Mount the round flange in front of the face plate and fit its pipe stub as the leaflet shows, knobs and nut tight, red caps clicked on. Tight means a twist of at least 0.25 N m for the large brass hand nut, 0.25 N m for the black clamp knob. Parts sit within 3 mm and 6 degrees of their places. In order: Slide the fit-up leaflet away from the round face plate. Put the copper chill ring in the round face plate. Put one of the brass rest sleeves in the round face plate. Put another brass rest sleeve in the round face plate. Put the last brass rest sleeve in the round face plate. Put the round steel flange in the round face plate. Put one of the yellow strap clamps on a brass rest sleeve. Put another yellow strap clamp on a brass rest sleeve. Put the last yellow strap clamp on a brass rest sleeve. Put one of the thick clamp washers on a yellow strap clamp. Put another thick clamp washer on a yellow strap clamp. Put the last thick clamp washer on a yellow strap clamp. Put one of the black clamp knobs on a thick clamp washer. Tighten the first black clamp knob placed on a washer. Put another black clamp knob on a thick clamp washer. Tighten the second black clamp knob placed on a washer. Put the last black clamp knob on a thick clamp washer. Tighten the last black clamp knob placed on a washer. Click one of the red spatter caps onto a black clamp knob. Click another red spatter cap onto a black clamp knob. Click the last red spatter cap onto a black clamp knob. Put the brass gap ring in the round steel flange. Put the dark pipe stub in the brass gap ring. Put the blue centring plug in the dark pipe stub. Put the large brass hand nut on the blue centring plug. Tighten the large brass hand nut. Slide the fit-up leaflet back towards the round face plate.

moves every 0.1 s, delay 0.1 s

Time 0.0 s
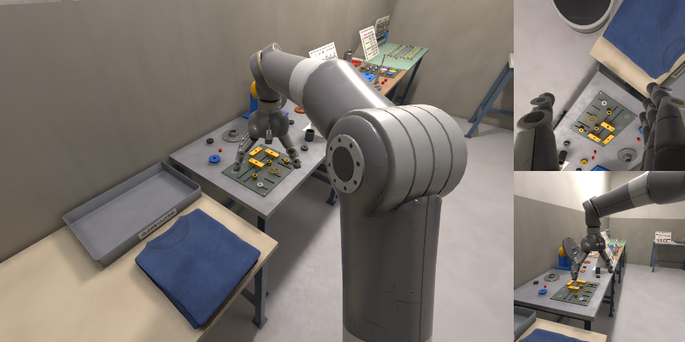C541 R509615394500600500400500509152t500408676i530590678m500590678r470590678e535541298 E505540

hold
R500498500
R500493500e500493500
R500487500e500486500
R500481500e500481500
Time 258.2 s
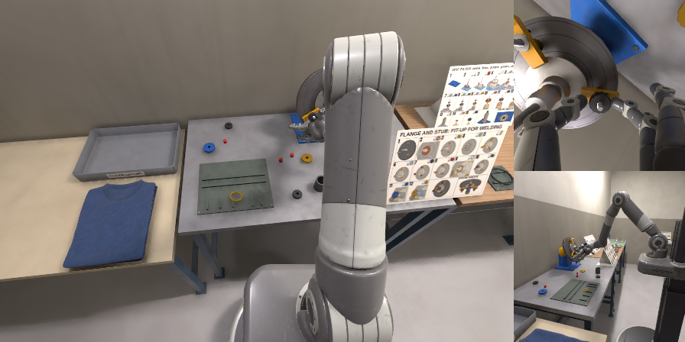C554 R560666434489543590437566460040t500467675i530595676m500529677r470595677e534554329 E500554

R500500500506477451500m500497499
R501500500506477451500
R500500500506477451500m500499500
R500500500506477451500m500501500
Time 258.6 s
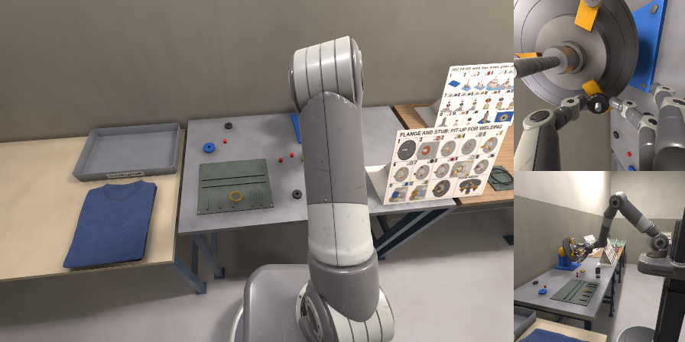C554 R560666434489543590516590459037t500466675i530595676m500527676r470595677e523558331 E500554

R500500500506477451500e469517506
R500501500506477452500t500501500
R500501500506479455500m500501501
R500501499505482462500t500502500
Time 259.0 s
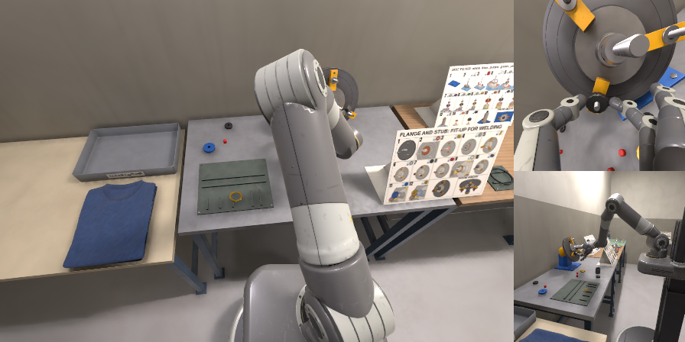C554 R560665435489543590583553485039t500465676i530595676m500528676r470595677e510566334 E500554

R500501499503490478500
R501501500501497493500t500503500
Rt500503499
Rt500503499
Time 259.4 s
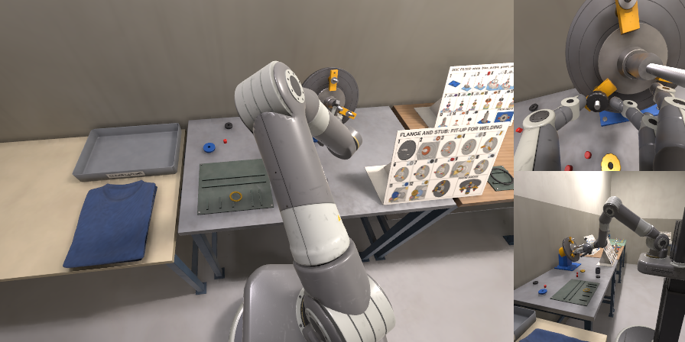C554 R560666435489543590596528498040t500465676i530595676m500529677r470595677e507568334 E500554

Rt500501500i500530481m500501501r500530480
Rt500508499i500527483m500490498r500528482
R501500499500502503500t500518495i500515490m500475491r500515490
R501501499498507513500t500528490i500496503m500462483r500494504
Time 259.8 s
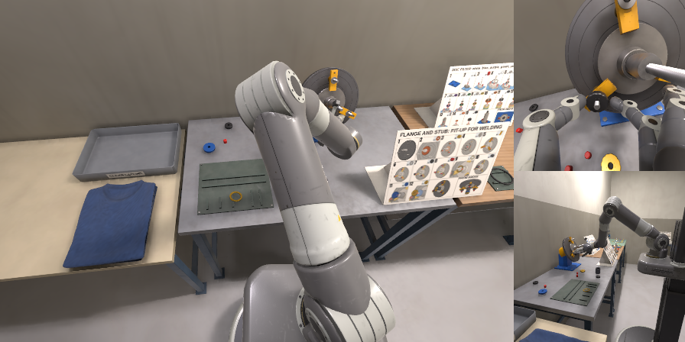C554 R560666434489542590596529498035t500466676i530619662m500525677r470619662e507568334 E500554

R501501499497512525500t500523492i500492506m500471487r500492506
R502500499496517537500t500516495i500492506m500480493r500492505
R502500499495522546500t500512497i500492505m500485495r500492505
R501500499494524550500t500511497i500492505m500486496r500492505e527484495
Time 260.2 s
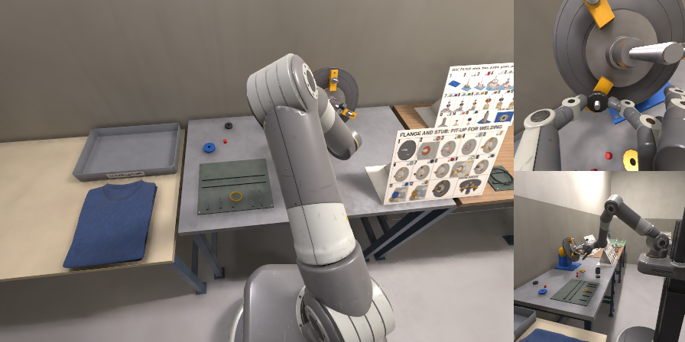C554 R560666434489542590572566478033t500467675i530611668m500524677r470610668e517562333 E500554

R501500500494524550500i500492505m500487496r500492505
R501499500494523550500t500511497i500492505m500488496r500492505
R502499500494523550500t500510497i500494503m500489496r500491504
R502499500494524550500i500497501r500494503
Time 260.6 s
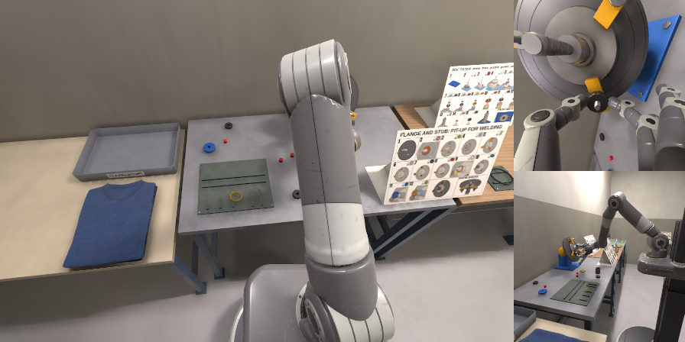C554 R560666434489542590496590457034t500468675i530601674m500525677r470600674e529556330 E500554

R501499500494524550500t500509498i500498501r500496502
R501498500494523550500t500509498i500497501m500486496
R502498500494523550500t500510498m500484495
R502498501494524550500
